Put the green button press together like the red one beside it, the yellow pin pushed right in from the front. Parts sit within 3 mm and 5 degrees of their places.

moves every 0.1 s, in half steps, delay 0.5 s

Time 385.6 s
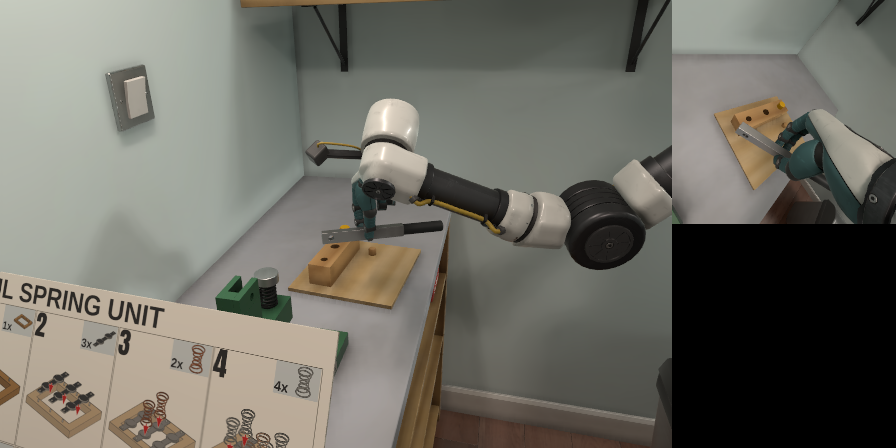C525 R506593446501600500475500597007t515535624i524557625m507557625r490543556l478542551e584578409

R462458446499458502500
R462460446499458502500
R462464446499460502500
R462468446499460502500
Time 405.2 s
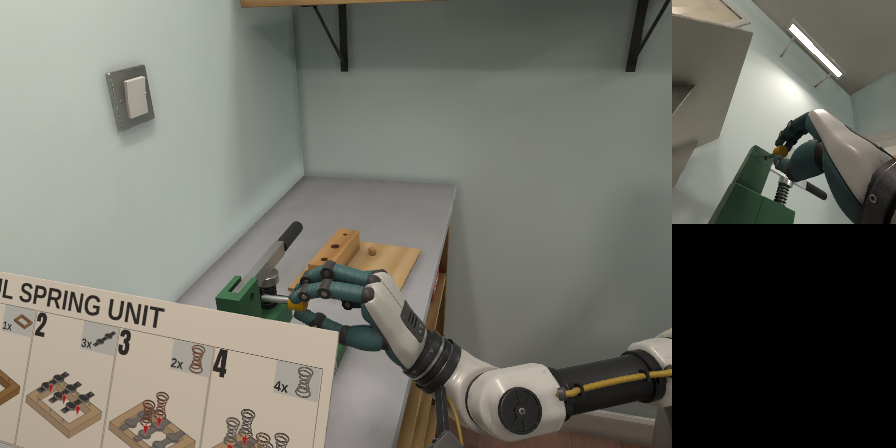C525 R486582374404500529500400500011t515534624i523560625m506561624r490543556l478542551e611593368

R490498502
R490494502
R490496502
R492496503
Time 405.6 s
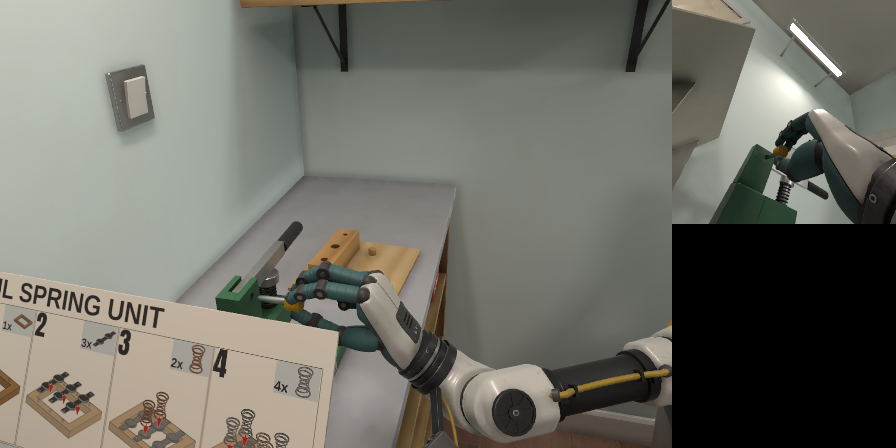C525 R484583374404499529501400500011t514534623i523560624m506561624r490543556l478542551e609592367

R490496502
R490496502
R490496502
R492496503
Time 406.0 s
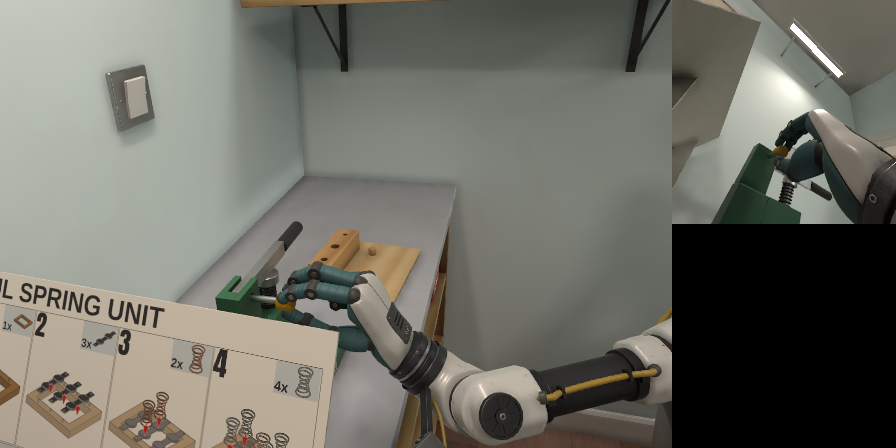C525 R482583374404499529501400499011t514534623i523560624m506561624r490543556l478542551e606590368

R492496503
R490496502
R490496502
R490496502
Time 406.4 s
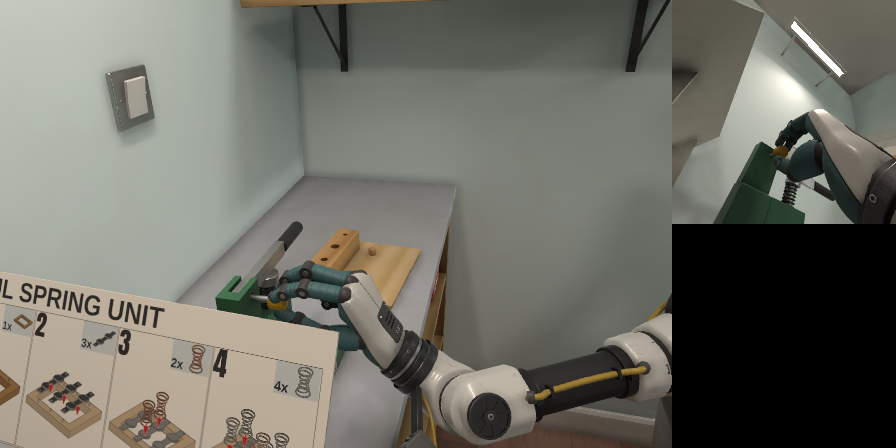C525 R480583375404499529501400499011t514534623i523560624m506561624r490543556l478542551e603589368

R490496502
R491496500
R490496502
R493496501t502518494
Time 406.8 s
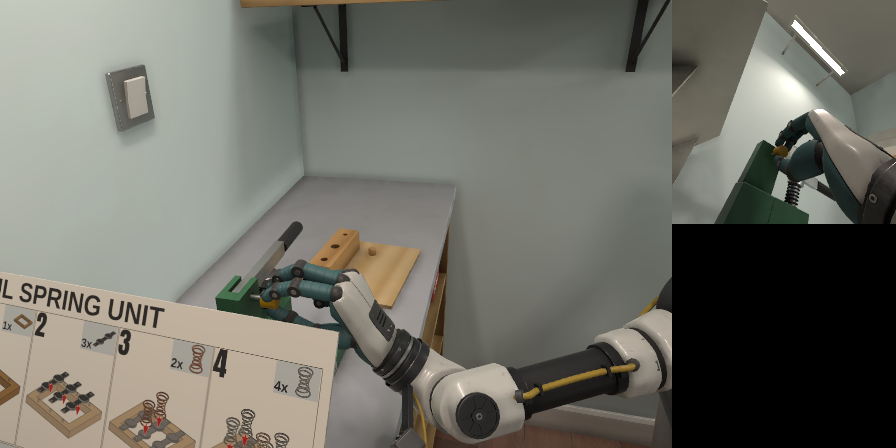C525 R477583376404499529501400499011t514534623i523560624m506561624r490543556l478542551e600587368

hold
R500496500
hold
hold
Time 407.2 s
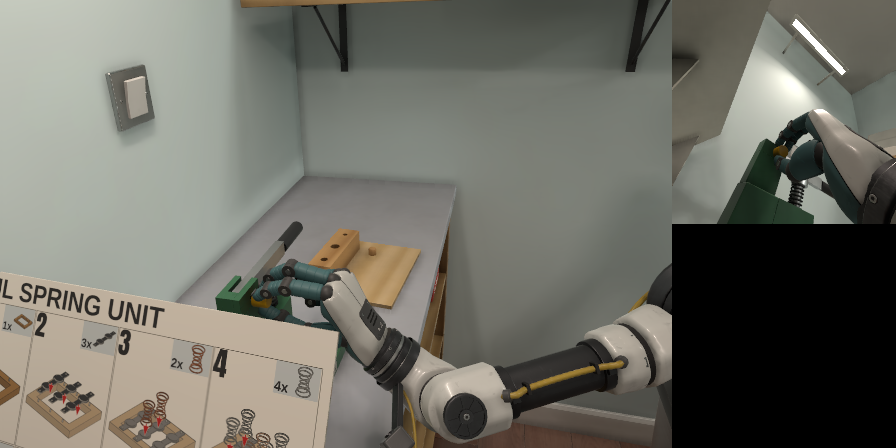C525 R475583377404499529501400499011t514534623i523560624m506561624r490543556l478542551e597585368

Rt502513496i499494498m500493497
Rt500504499i500498499m500498499
Rt500499500i500501500m500501500
Rt500497500i500503500m500503500
Rt500494500i500505500m500505500
Rt501491500i500509500m500508500r500498504l501498503
Rt501490501i500506501m500506501r500499503l501498506
Rt501491501m500503501r500498507
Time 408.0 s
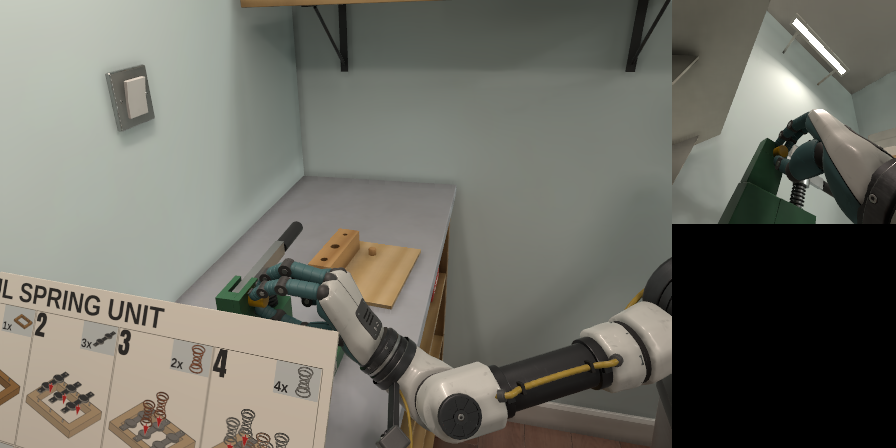C525 R474583377404499529501400499013t514533624i524561624m506562624r490543556l478542551e596584368

R505496498l500500502
R516496494r500499505l500500502
R530496488t501500500r500500502
R544494483499500502500t500503500r500500502l500500502
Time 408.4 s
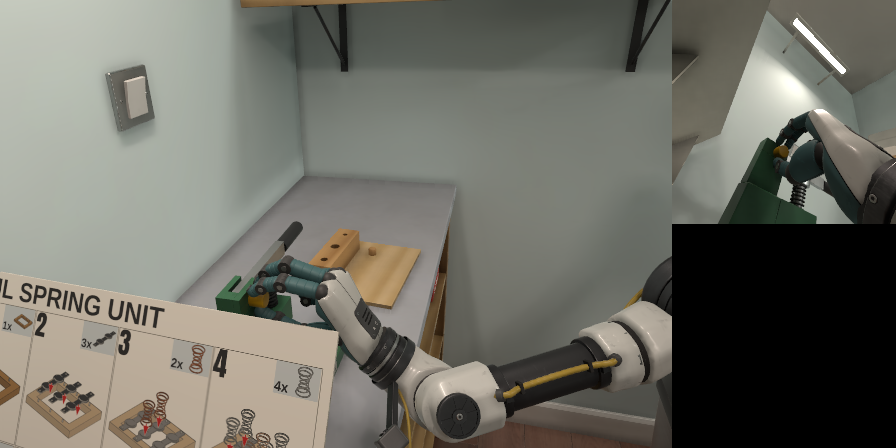C525 R474583377404499529501400499026t514527624i524568625m506568624r490542558l479540553e596584368

R553494483l500500502
R562492481t500503500
R566492478
R558492481
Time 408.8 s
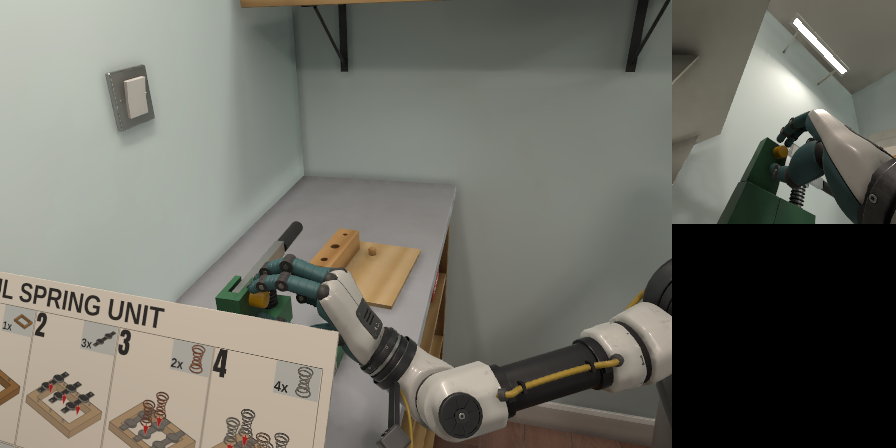C525 R476583376404499530501400499034t515520624i524569625m506570625r490540565l479539557e600587368

R542492487
R521494492
R509496495
hold
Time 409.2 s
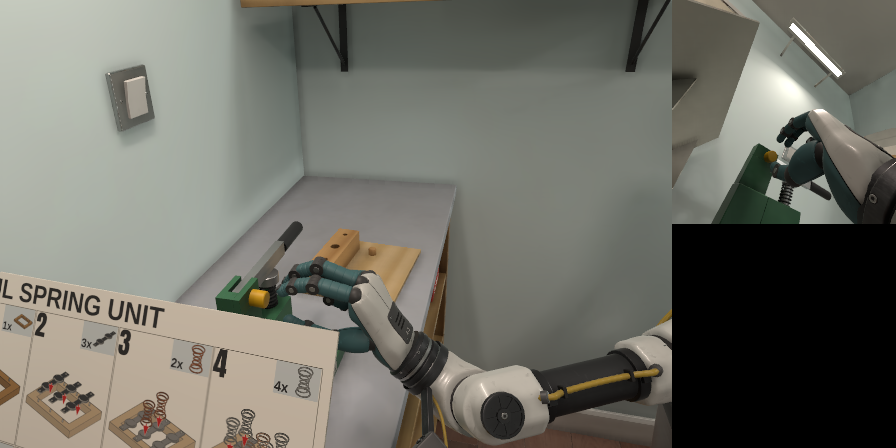C525 R486582373404499530501400500031t515524624i524569625m506570625r490540566l478539559e613594367

hold
hold
hold
hold
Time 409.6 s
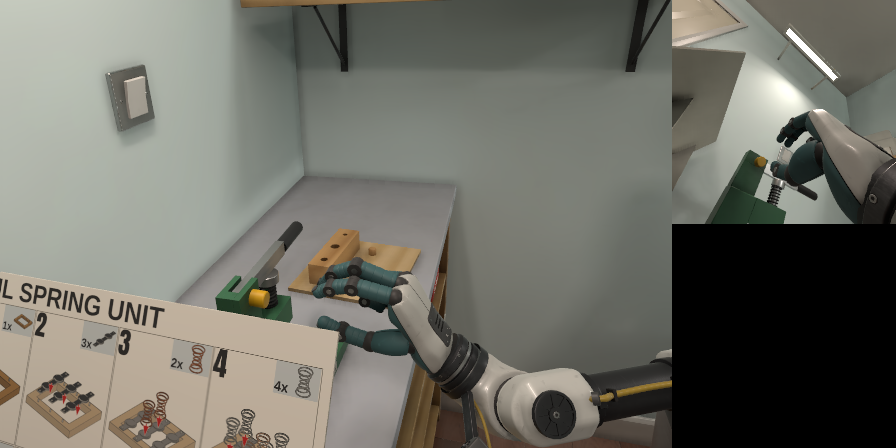C525 R493582371404499530501400500030t515524624i524569625m506570625r490540566l478539560e618596366

hold
hold
hold
hold
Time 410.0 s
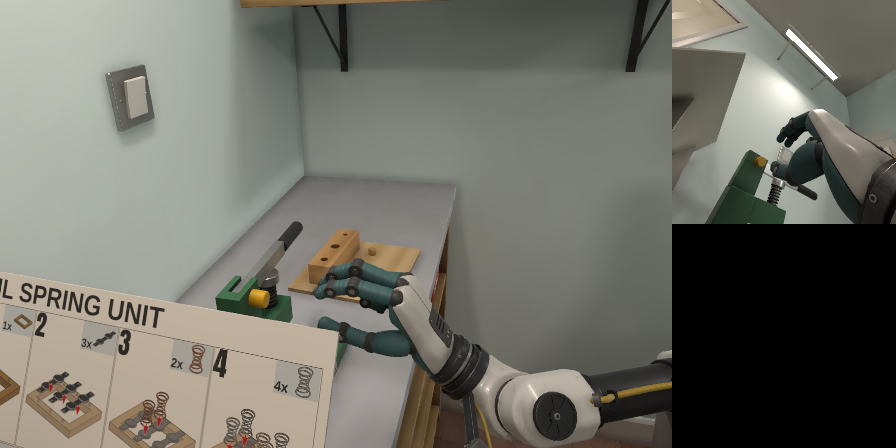C525 R493582371404499530501400500030t515524624i524569625m506570625r490540566l478539560e618596366

hold
hold
hold
hold
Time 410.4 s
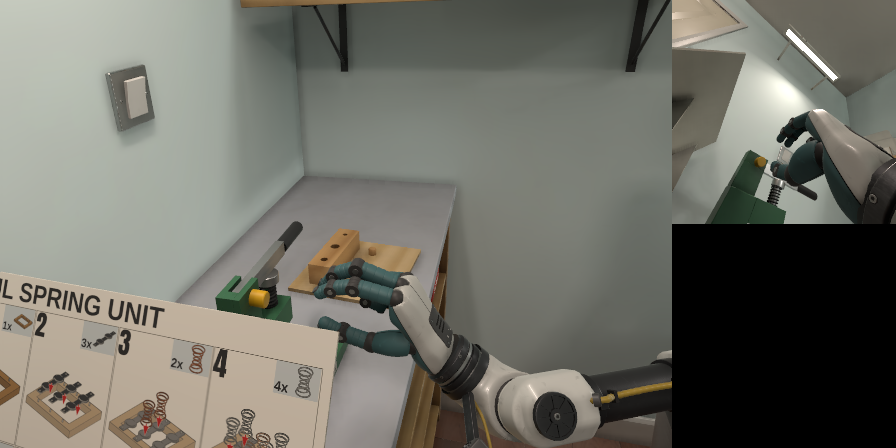C525 R493582371404499530501400500030t515524624i524569625m506570625r490540566l478539560e618596366

hold
hold
hold
hold
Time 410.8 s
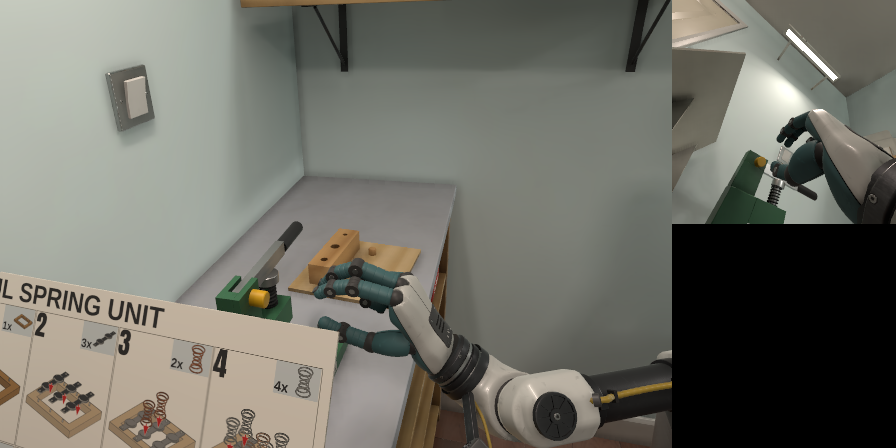C525 R493582371404499530501400500030t515524624i524569625m506570625r490540566l478539560e618596366

done
